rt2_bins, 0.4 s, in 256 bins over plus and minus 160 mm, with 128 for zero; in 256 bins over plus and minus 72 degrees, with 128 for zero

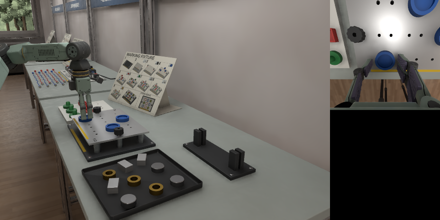R 590 16 949, 0 0 -100, -18 -98 0, 63. Base. Camera 179 -1015 1305, 59 74 -31, 78 -63 0

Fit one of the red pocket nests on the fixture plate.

0 152 169 154 128 128 128 108 128 128 128
